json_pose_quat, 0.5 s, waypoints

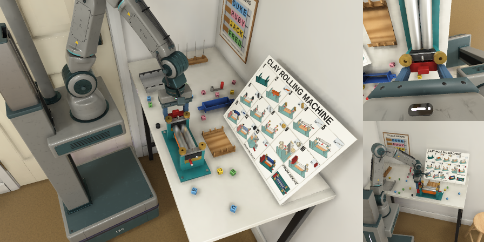R 332 -285 88, 0 -1 -100, -99 14 0, 63. Camera 24 -933 796, 32 62 -72, 89 -46 0
{"arm": {"position": [0.332, -0.285, 0.088], "rotation": [0.002, 0.655, -0.755, 0.002], "gripper": 0.063}}

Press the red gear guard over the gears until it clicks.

{"arm": {"position": [0.332, -0.285, 0.077], "rotation": [0.002, 0.655, -0.756, 0.002], "gripper": 0.053}}
